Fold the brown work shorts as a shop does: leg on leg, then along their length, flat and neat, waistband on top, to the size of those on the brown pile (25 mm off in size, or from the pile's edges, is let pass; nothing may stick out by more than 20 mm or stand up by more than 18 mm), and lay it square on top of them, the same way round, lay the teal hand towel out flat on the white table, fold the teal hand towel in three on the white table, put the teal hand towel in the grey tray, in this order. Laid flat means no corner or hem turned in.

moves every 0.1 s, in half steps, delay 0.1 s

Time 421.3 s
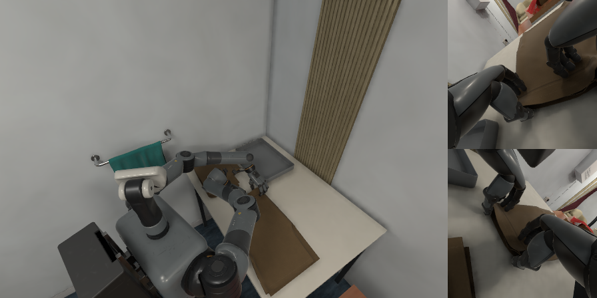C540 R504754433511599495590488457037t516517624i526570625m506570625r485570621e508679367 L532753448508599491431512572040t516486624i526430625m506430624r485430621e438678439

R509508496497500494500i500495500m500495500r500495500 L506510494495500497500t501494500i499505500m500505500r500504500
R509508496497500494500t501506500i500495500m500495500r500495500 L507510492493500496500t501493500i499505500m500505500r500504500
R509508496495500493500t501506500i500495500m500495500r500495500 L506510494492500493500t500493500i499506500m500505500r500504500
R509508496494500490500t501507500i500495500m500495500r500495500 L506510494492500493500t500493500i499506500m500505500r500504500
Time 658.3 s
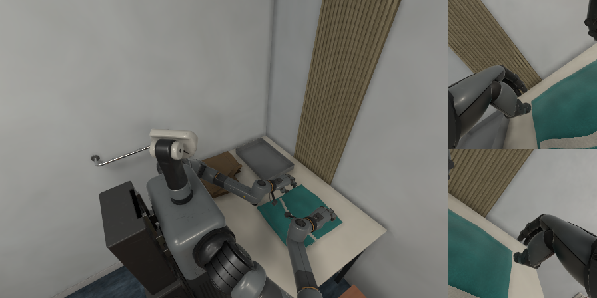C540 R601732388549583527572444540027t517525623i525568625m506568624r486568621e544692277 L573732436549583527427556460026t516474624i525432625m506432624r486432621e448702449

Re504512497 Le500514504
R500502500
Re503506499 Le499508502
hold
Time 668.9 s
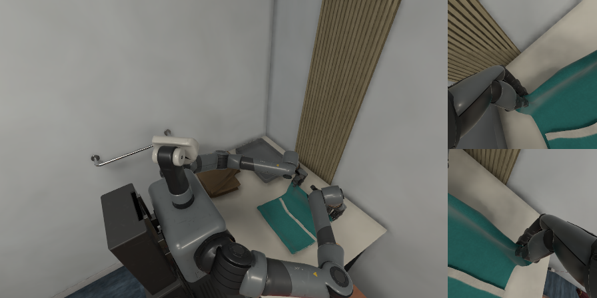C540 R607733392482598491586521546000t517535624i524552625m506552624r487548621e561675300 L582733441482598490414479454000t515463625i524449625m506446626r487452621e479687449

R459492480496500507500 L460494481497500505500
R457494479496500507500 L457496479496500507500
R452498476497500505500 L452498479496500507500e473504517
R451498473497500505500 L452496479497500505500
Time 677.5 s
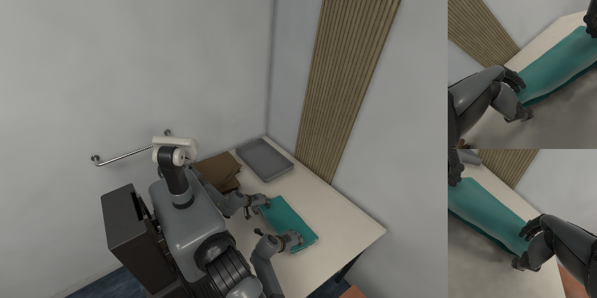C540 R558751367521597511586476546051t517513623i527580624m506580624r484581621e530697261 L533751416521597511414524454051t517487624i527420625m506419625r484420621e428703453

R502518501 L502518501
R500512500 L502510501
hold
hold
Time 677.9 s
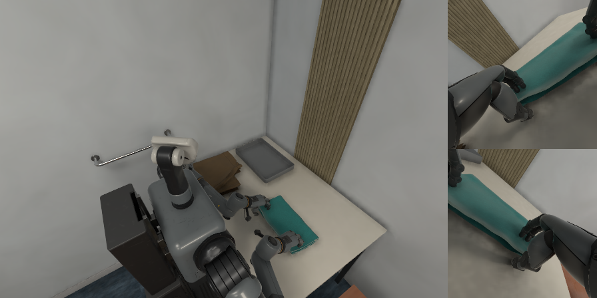C540 R558753367521597511585476546050t516514623i527580624m506580624r484581621e530697261 L533753416521597511414524454050t517486623i527420625m506419625r484420621e428703452

R503506499500500500500 Lt500501500
Rt501503500i500498500m500498500r500497500 Lt500497500i500503500m500503500r500503500
R504506500498500504500t501505500i500495500m500496500r500495500 L504506502498500504500t500494500i500505500m500505500r500505500
R508504502496500507500m500496500 L507504504496500507500m500505500r500505500
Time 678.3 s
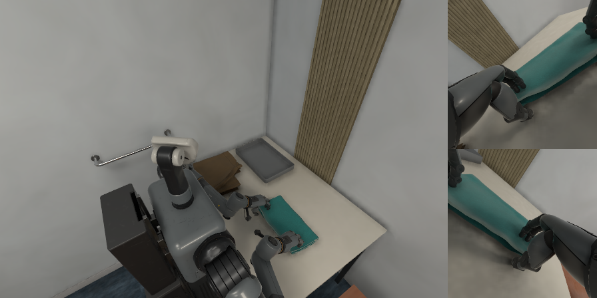C540 R558753367520597511586478546047t516515623i526578624m506579624r485578621e530697261 L533753416520598510414522454046t516485623i526422625m506422625r485422621e429703452

R510504503i500495500m500496500r500495500 L508504507i500505500m500506500r500505500
R507502504501500498500t500503500i500496500m500496500r500495500 L507502504501500498500t500496500i500505500m500506500r500505500
R504502502503500495500t500503500i500496500m500496500r500495500 L504502502503500495500i500505500m500505500r500506500
R504502502503500495500i500496500m500496500r500495500 L504502502503500495500t500497500i500505500m500506500r501506500
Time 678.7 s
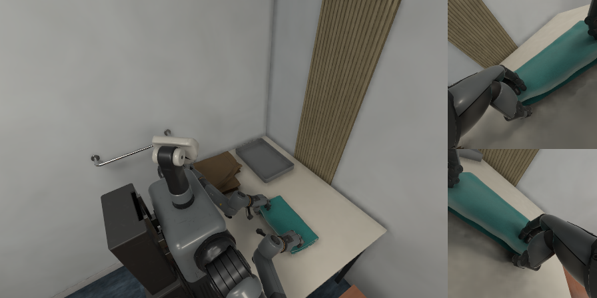C540 R559753368519598511586478546037t517520623i526573624m506573624r485572621e530697262 L535753417519598510414522454035t517479623i526428625m506428625r485429621e430703452

R505502503503500495500t500503500i500496500m500496500r500495500e504498502 L503502504503500495500t500497500i500505500m500506500r501506500
R505502503503500495500t500503500i500496500m500496500r500495500 L504502505503500495500t500496500i500505500m500506500r501506500
R506502501504500493500t500503500i500496500m500496500r500495500 L505504503504500493500t500496500i500505500m500506499r501506500
R504502502504500493500t500503500i500497500m500496500r500495500 L504504502504500493500t500496500i500505500m500506499r501506500
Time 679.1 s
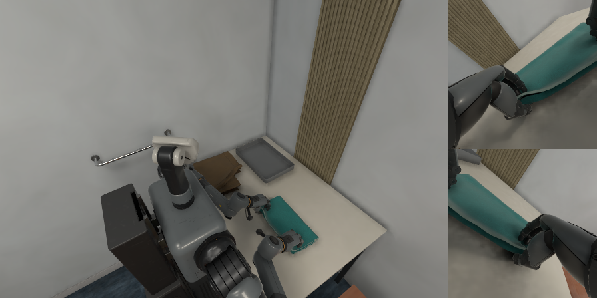C540 R560753368523596513585473546029t517523623i525568624m506568624r486566621e531697262 L536753417524596512415527455024t517476623i525435625m506435625r486436621e429703452

R505504503505500491500t500503500i500496500m500496500r500495500 L504504502505500491500t500496500i500505500m500506500r501506500e500500500
R505504503506500489500t500503500m500496500r500495500 L504504505505500491500t500496500i499506500r501506499
R505504503504500493500t500503500i500496500m500496500r500495500 L504504505504500493500t500495500i499506500m500505500r501506499
R505502503502500496500t500503501i500496501m500496501r500495500 L504504505t500495500i499506499m500506499r501506500
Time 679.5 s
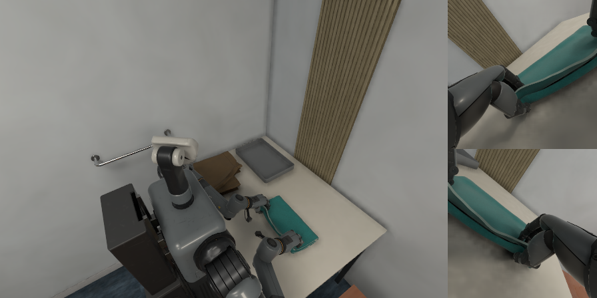C540 R561753369529594516583467545021t517526623i525564624m506564624r486560621e529698262 L537753418530594515417533456016t517472624i525440625m506440625r487443621e429704452

R508502502t500503500i500496500m500496500r500495500 L506502506501498498500t500495500i499507499m500506499r500505500
R507500504t500504500i500495500m500495500r500495500 L506502506t500494500i499506500m500506500r500505500
R505500503t500505500i499494500m500495500r500495500 L507502504t500498500i499505500m500506500r501506499
R505500503m500495500r501494500 L506502506i499507499m500507499
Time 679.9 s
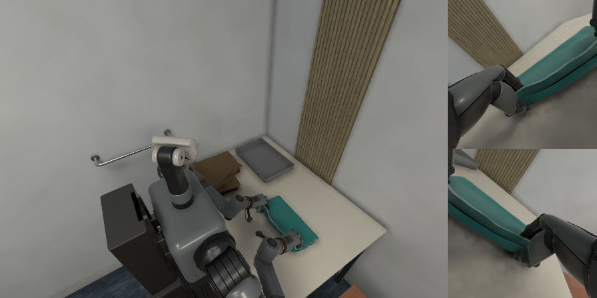C540 R562753370530594517583466545013t517530624i525559625m506558625r487554621e530698262 L538753418530594516417534455011t516472625i524445626m506444626r487449621e429704452

R505500503t500505500i499494500m500495500r501494500 L506502506i499507498m500508498
R505500503t500506500i499493500m500494500r500495499 L506502506t501486497m500505498
R505500503t500505500i499492499m500494500 Lt503470491i499513495m500507496r500501500
Rt500503499i499492498m500493499 Lt505458482i498519490m500511493
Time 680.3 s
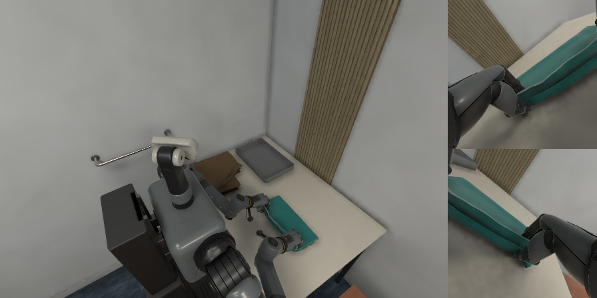C540 R563752370530594517583466545008t517530625i524554626m506554626r487549621e530698262 L539753419530594516417534455006t517471625i524449625m506447626r487452621e430704452

Rt501512497i499493498m500496498 Lt505458480i498522489m500513493
R501502498t502527491i499486494m500493496r500499500 Lt505459480
Rt505540483i498479490m500490493
Rt506542480i498476488m500488493 Lt505459481i498522489m500514493
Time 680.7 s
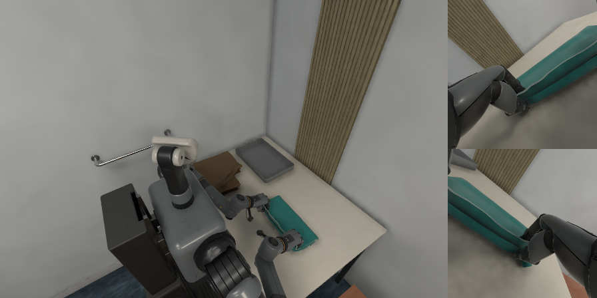C540 R563752370530594517583466545004t517532624i524552625m506552625r487548621e530698262 L539753419530594516417534455004t517469624i524450625m506447625r487452621e430704452

hold
Li498523489
Rm500487493 Lt505459480
Ri498475488 Lt505458480i498523488m500515492
R502498501 L501498503i498523488
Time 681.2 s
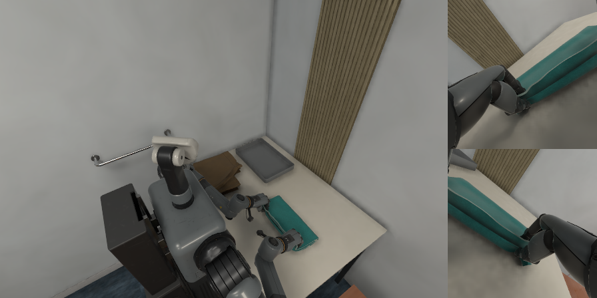C540 R563752370530594517583466545003t517533624i524553626m506553625r487548621e530698262 L539753419530594516417534455003t517469624i524450625m506448626r487452621e430704452

R502492501 L503492504
R504486500 L505484503
R506478501 L505478503
R505474503 L505476503
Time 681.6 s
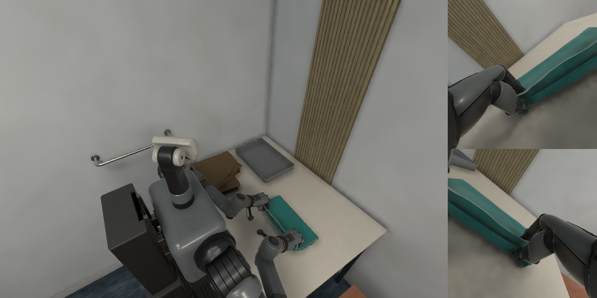C540 R564750370530594517583466545003t517533624i524552626m506553625r487548621e531697262 L539750419530594516417534455003t517468624i524450625m506448626r487452621e430703452

R505476503 L504474505
R504478502 L504476505
R504482502 L504482502
R504488502 L502488501e507492508
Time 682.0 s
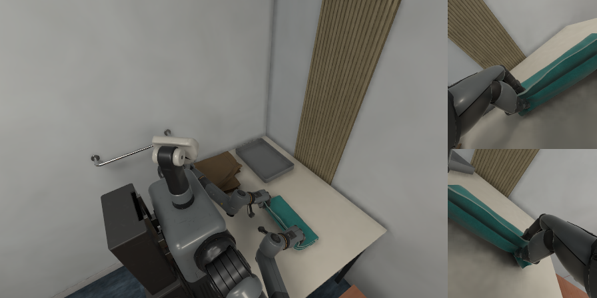C540 R565745371530594517583466545003t517533624i524552626m506553625r487548621e532696262 L540745420530594516417534455003t517468624i524450625m506448625r487452621e431702453

Le506494506
hold
hold
L500500500
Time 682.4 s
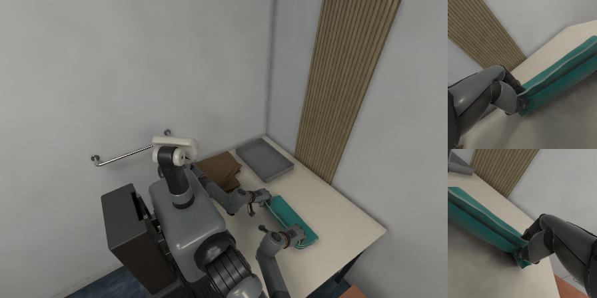C540 R565744371530594517583466545003t517533624i524552626m506553625r487548621e532696262 L541744420530594516417534455003t517468624i524450625m506448625r487452621e431702454

hold
R501498498
R506492501e507494504 L505494503
R511486506e512492507 L511486506
R516482509 L516480509
R518480510 L519478511
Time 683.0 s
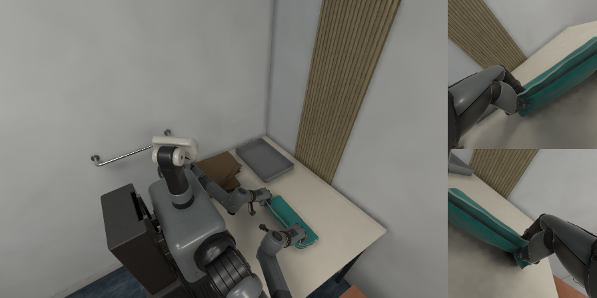C540 R567742372530594517583466545003t517533624i524552626m506553625r487548621e534695263 L542742421530594516417534455003t517468624i524450625m506448625r487452621e433701455

R521476511 L521474511
R523474512 L521472511
R526472512 L523470512501502503500
R526468512497500501500 L525468513
